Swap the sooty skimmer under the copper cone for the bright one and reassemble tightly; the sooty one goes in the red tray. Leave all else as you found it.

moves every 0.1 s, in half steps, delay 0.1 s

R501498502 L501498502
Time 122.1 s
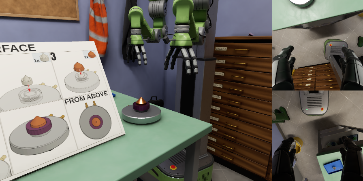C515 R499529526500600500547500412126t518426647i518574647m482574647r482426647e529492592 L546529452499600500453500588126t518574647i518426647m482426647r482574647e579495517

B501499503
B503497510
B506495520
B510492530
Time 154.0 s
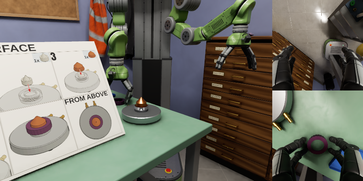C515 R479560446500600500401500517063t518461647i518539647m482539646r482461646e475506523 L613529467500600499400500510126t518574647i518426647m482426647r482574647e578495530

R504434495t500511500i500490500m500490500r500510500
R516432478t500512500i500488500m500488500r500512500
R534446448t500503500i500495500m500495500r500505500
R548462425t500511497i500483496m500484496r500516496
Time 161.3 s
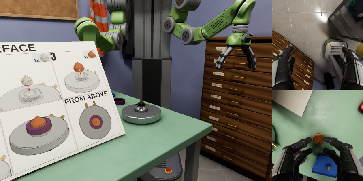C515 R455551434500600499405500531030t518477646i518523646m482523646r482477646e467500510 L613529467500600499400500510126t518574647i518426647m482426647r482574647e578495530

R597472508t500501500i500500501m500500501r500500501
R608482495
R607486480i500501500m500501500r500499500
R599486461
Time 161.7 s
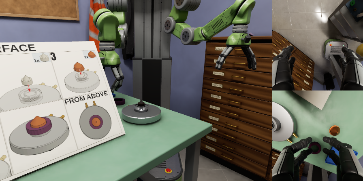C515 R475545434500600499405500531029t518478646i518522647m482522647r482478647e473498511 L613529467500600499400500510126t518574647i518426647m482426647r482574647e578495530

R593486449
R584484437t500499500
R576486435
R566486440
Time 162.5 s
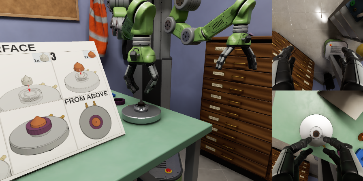C515 R504541413500600501405499531030t518477646i518523646m482523646r482477646e487486489 L613529467500600499401500510126t518574647i518426647m482426647r482574647e578495530

hold
R496498502
hold
hold
R496516502
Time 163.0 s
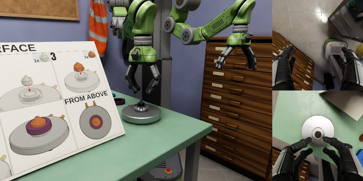C515 R505541412500600500405500531030t518477646i518523646m482523646r482477646e488485488 L613529467500600499400500510126t518574647i518426647m482426647r482574647e578495530

R496532502
R499538503
R499534503
R499526503
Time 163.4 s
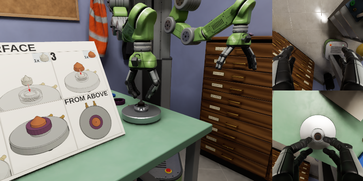C515 R505546412500600500405500531030t518477646i518523646m482523646r482477646e488487488 L613529467500600499400500510126t518574647i518426647m482426647r482574647e578495530

R497518504t500502500i500498500m500498500r500502500
R499510503t500504500i500496500m500496500r500504500
R498506501t500504500r500504500
Rt500504500i500496500m500496500r500504500
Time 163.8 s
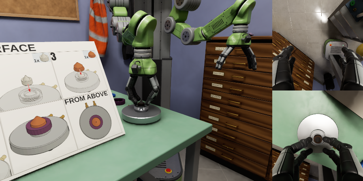C515 R505551412500600500405500531027t518479646i518521646m482521646r482479646e488489488 L613529467500600499400500510126t518574647i518426647m482426647r482574647e578495530

Rt500504500i500501500m500496500r500504500
Rt500504500i500501500m500496500r500504500
Rt500501500i500497500m500499500r500502500
Rt500503499i500490498m500494498r500506498
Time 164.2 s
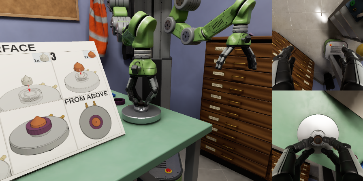C515 R505551412500600500405500531022t518483647i518521647m482517646r482483646e488489488 L613529467500600499400500510126t518574647i518426647m482426647r482574647e578495530

Ri500490497
Rt500506498i500490497m500494498r500506498
Rm500496499
R499496503r500503499
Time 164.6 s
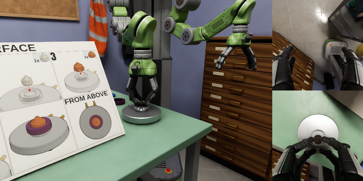C515 R505551412500600500405500531020t518483647i518518646m482511645r482489645e488489488 L613529467500600499400500510126t518574647i518426647m482426647r482574647e578495530

R499480503i500491497m500498499
R497464506t500507497i500490497r500502499
R479454520m500498499
R459458538t500508497i500489496r500502499
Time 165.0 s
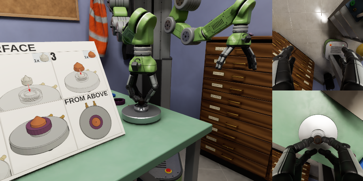C515 R505547412500600500405500531019t518483647i518518646m482509644r482491644e488489488 L613529467500600500400500510126t518574647i518426647m482426647r482574647e578495530

R438476558t500509497i500487496m500497499r500503499
R424494570t500510497i500485495m500495498r500505498
R414504573503502501500t500511496i500483494m500494498r500506498
R411506567t500512495i500482493m500494497r500506497
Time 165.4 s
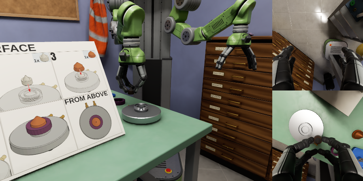C515 R494542423501600499405501531019t518484646i518518646m482507643r482493643e482493499 L613529467500600500400500510126t518574647i518426647m482426647r482574647e578495530

R406508557503502501500
R400506542503502501500
R394506522
R390506506503502501500
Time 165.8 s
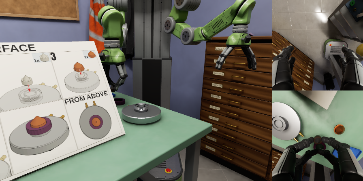C515 R474543434501600499405501532018t518484646i518518646m482506643r482494643e474497510 L613529467500600499400500510126t518574647i518426647m482426647r482574647e578495530

R390506493501502502500
R391504486501502502500
R391504483501502502500
R393504482
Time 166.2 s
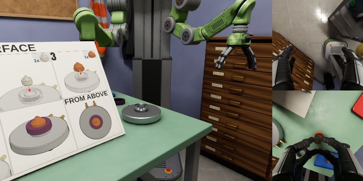C515 R451545433501600500406501533018t518484646i518518646m482506643r482494643e465496507 L613529467500600499400500510126t518574647i518426647m482426647r482574647e578495530

R393504482498502501500
R393504482
R393504482498502501500
R393504482
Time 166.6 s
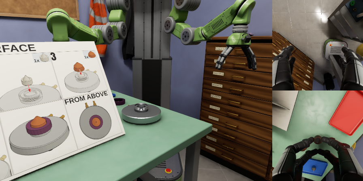C515 R429546428501600501406501535018t518484646i518518646m482506643r482494643e455491500 L613529467500600499401500510126t518574647i518426647m482426647r482574647e578495530

R395502481497504504500
R398504482
R416508486
R438514490498502501500e459462474
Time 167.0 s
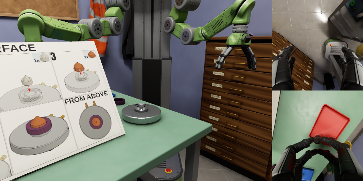C515 R406547424500600501407500537018t518484646i518518646m482506643r482494643e442484492 L613529467500600499400500510126t518574647i518426647m482426647r482574647e578495530

R468520494e476480485
R490522498e492500493
R503516501498502501500e500506500
R503502501
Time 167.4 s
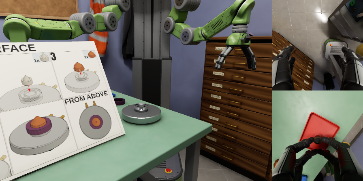C515 R398552423501600501407500537018t518484646i518518646m482506643r482494643e436480488 L613529467500600499400500510126t518574647i518426647m482426647r482574647e578495530

R504498503498500501500
hold
hold
R501498502
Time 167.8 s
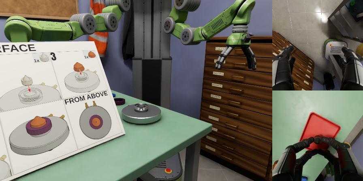C515 R398552422500600500407500538018t518484646i518518646m482506643r482494643e437480489 L613529467500600499400500510126t518574647i518426647m482426647r482574647e578495530

hold
R502508504
R504526503
R504534503
R503528501
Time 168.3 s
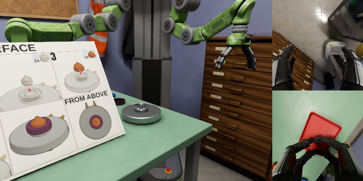C515 R398555423500600500407500538018t518484646i518518646m482506643r482494643e437481489 L613529467500600499400500510126t518574647i518426647m482426647r482574647e578495530

R501518502t500506498i500491497m500497499r500503499
R501510502t500501500i500499500m500499500r500501500
R502504504t500499500i500501500m500501500r500499500
Rt500498500i500501500m500502500r500498500
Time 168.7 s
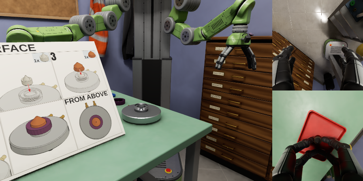C515 R398560422500600500407500538019t518483647i518519647m482507643r482494643e436482488 L613529467500600499400500510126t518574647i518426647m482426647r482574647e578495530

Rt500498500i500502500m500502500r500498500
Rt500497500i500502500m500503500r500497500
Rt500494500i500506500m500511502r500489502
Ri500505500m500513503r500487503
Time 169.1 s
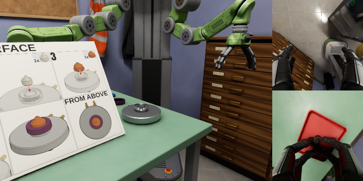C515 R398560422500600500407500538025t518480647i518521647m482509643r482491643e436482488 L613529467500600499400500510126t518574647i518426647m482426647r482574647e578495530

Ri500503500m500512503r500488503
R504496503m500508502r500492502
hold
hold
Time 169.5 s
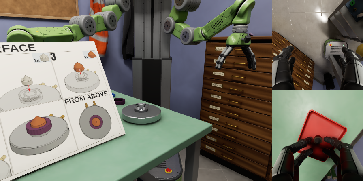C515 R398560422500600500407500538034t518475647i518525647m482522646r482478646e436482488 L613529467500600499400500510126t518574647i518426647m482426647r482574647e578495530

Rr500498500
Rm500501500
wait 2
Re501512502
R502496504e503522501
R502484504e505514504
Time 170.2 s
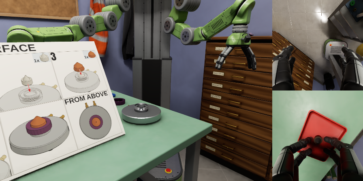C515 R398560422500600500407500538034t518475647i518525647m482524647r482475646e437483488 L613529467500600499400500510126t518574647i518426647m482426647r482574647e578495530

R502466504e504498503
R513450511e510506511
R527440524500502500500
R550452544500508500500
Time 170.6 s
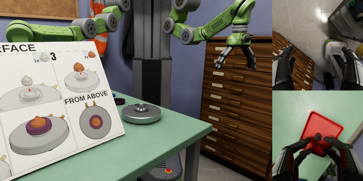C515 R399554423500600500407500538034t518475647i518525647m482524647r482475646e438486490 L613529467500600499400500510126t518574647i518426647m482426647r482574647e578495530

R574476563502512499500
R587494574504514498500
R590500577504516498500
R590502577502516499500
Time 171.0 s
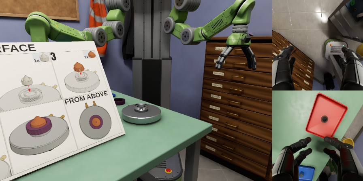C515 R412548434500600499410500545034t518475647i518525647m482524647r482475646e448496503 L613529467500600500400500510126t518574647i518426647m482426647r482574647e578495530

R589502575502516499500
R589500575504514498500
R588500576504514498500
R588502576504516498500
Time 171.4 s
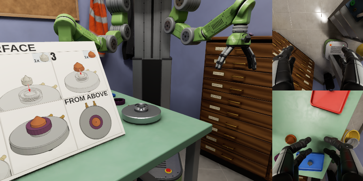C515 R431548450499600498416500554034t518475647i518525647m482524647r482475646e460504520 L613529467500600500400500510126t518574647i518426647m482426647r482574647e578495530

R588502576504516498500
R581502568504516498500e536502572
R570502560503516496500
R553502544503516496500
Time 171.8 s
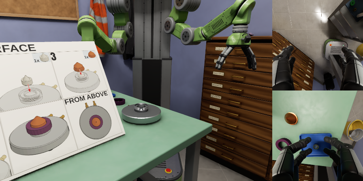C515 R448547465499600499423500563034t518475647i518525647m482524647r482475646e469507537 L613529467500600500400500510126t518574647i518426647m482426647r482574647e578495530

R537502532502514499500
R519500519502510499500
hold
hold
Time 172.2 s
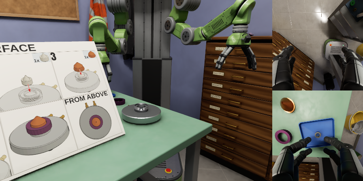C515 R457548472499600499429500571034t518475647i518525647m482524647r482475646e472508544 L613529467500600500401500510126t518574647i518426647m482426647r482574647e578495530

hold
R501500502
hold
hold
hold
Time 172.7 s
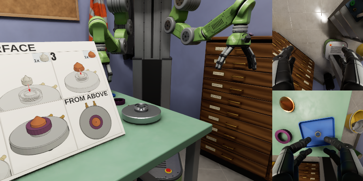C515 R457548472500600500430500571034t518475647i518525647m482524647r482475646e472508544 L613529467500600499400500510126t518574647i518426647m482426647r482574647e578495530

hold
R499500503
R496502502
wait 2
R501498502
hold
R501504502
R501522502
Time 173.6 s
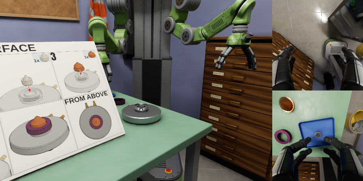C515 R457548472500600500430500571034t518475647i518525647m482524647r482475646e472508544 L613529467500600499400500510126t518574647i518426647m482426647r482574647e578495530

R501538502
R501542502
R501538502
R499530503
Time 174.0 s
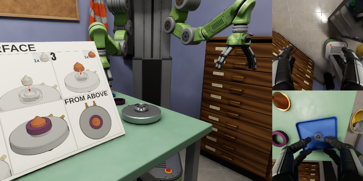C515 R457555472500600500430500571034t518475647i518525647m482524647r482475646e472512545 L613529467500600499400500510126t518574647i518426647m482426647r482574647e578495530

R500520504t500504500i500496500m500496500r500503500
R499510503t500510500i500490500m500491500r500509500
R501504502t500502499i500496499m500497499r500503499
R499502503t500501500i500499500m500499500r500501500
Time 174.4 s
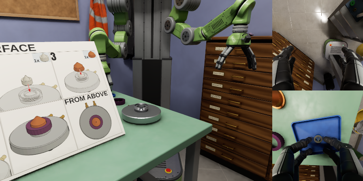C515 R457560472500600500429500571027t518479647i518522647m482521647r482478646e472514546 L613529467500600499400500510126t518574647i518426647m482426647r482574647e578495530

Rt500501500i500499500m500497500r500503500
Rt500499500i500500501
Rt500499500i500499500m500496500
Rt500501500i500498499m500499500
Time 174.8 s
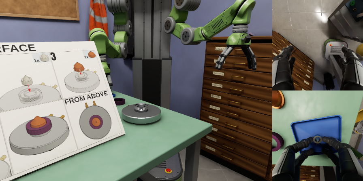C515 R457560472500600500430500571023t518481647i518520647m482518647r482482646e472514546 L613529467500600499400500510126t518574647i518426647m482426647r482574647e578495530

Rt500506498i500492497m500494498r500505498
Rt500501500i500499500m500500501r500500501
Rt500501500i500498500m500498500r500501500
R501494502t500505498i500492497m500494498r500506498
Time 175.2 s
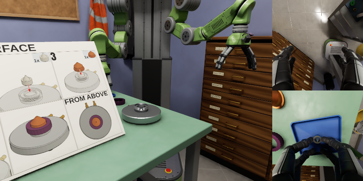C515 R457560472500600500430500571021t518481646i518518646m482514646r482486646e472514546 L613529467500600499400500510126t518574647i518426647m482426647r482574647e578495530

R501476502t500510496i500485494m500487494r500514494
R504456498t500512496i500483494m500486494r500515494
R510438488i500484494
R523436472i500484494
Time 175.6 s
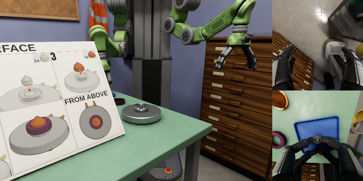C515 R457555472500600500430500571019t518482646i518517646m482506643r482494643e472512545 L613529467500600499400500510126t518574647i518426647m482426647r482574647e578495530

R545454444t500511496
R564476423
R572488414
R571490412
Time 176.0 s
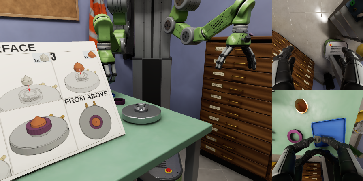C515 R466546461500600500430500571019t518482646i518517646m482506643r482494643e472507534 L613529467500600499400500510126t518574647i518426647m482426647r482574647e578495530

R570490413
R570490415
R573488416
R570488415
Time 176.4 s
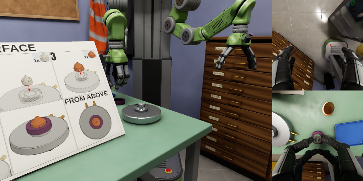C515 R481544443500600501429499571019t518482646i518517646m482506643r482494643e476504516 L613529467500600499401500510126t518574647i518426647m482426647r482574647e578495530

R570488415
R570490415
R570490415
R564496423
